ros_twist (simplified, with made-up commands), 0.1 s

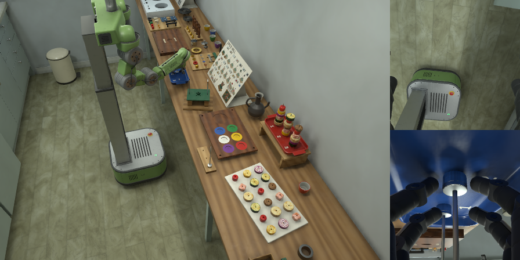R 418 127 884, -9 56 -82, -99 -16 0, 31, tips 19 -24 147, 18 23 147, -18 23 146, -18 -23 147. L 95 750 933, 0 0 -100, 100 10 0, 126, tips 18 74 147, 18 -74 147, -18 -74 147, -18 74 147. Base. Camera 4 -1731 2141, 20 67 -71, 96 -29 0

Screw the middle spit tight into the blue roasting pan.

right_twist: {linear: {x: -0.019, y: -0.015, z: 0.000}, angular: {x: 0.00, y: 0.00, z: 2.09}}
right_gripper: {position: 0.031}
right_thumb: {thumb_x: 0.000, thumb_y: 0.000, thumb_z: 0.000}
right_index: {index_x: 0.000, index_y: 0.000, index_z: 0.000}
right_middle: {middle_x: 0.000, middle_y: 0.000, middle_z: 0.000}
right_ring: {ring_x: 0.000, ring_y: 0.000, ring_z: 0.000}
left_twist: {linear: {x: 0.000, y: 0.000, z: 0.000}, angular: {x: 0.00, y: 0.00, z: 0.00}}
left_gripper: {position: 0.126}
left_thumb: {thumb_x: 0.000, thumb_y: 0.000, thumb_z: 0.000}
left_index: {index_x: 0.000, index_y: 0.000, index_z: 0.000}
left_middle: {middle_x: 0.000, middle_y: 0.000, middle_z: 0.000}
left_ring: {ring_x: 0.000, ring_y: 0.000, ring_z: 0.000}
cmd_vel: {linear: {x: 0.000, y: 0.000}, angular: {z: 0.00}}
